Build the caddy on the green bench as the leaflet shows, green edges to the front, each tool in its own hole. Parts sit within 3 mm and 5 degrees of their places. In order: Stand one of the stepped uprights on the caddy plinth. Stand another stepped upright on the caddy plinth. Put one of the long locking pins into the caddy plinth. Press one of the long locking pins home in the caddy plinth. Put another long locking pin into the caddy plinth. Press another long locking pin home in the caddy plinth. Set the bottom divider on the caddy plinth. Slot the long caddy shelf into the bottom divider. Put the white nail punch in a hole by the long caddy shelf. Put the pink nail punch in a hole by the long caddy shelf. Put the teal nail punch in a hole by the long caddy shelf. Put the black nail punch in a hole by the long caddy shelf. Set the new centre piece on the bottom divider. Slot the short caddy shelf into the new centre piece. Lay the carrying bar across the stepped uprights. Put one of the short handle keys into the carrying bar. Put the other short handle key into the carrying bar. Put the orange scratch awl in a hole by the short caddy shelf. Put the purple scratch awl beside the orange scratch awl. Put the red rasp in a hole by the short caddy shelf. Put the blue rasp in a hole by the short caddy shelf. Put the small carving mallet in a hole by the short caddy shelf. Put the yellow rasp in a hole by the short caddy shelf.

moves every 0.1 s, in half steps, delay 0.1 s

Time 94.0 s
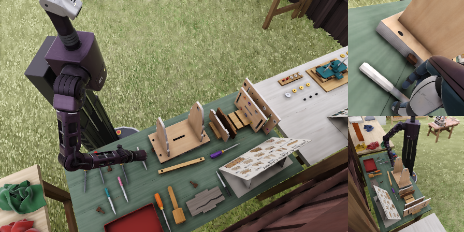C561 R450826359503600501591497542015t513520605i513559605m505537563r491534555l482533550e386735328

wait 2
R502504501
R502506501
R499500502
R499500502
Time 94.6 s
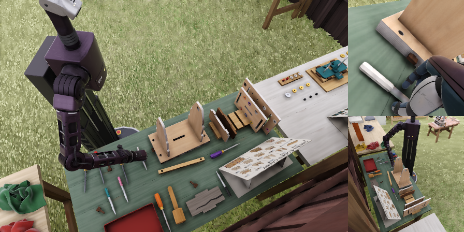C561 R450826359502600500591498542015t513520605i513559605m505537563r491534555l482533550e387735328

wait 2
Rt499500500
hold
Rt499506500i500495500
hold
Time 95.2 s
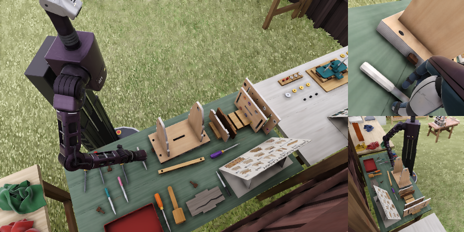C561 R449826359503600501591497542014t513520605i513558605m505537563r491534555l482533550e386735328

Rt500506500i500495500
Rt500506500i500495500
Rt500506500i500495500
Rt500506500i500494500
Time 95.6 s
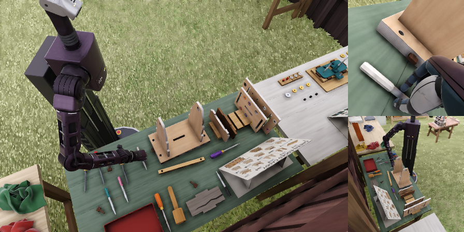C561 R449826359503600501591497542004t512527605i513551606m505537563r491534555l482533550e386735328

Rt501506500i501494500
Rt500503499
Rt501507498i501494498m500500499
Rt501512496i501490496m500500497r500500498l500500498
Rt502513495i502489495
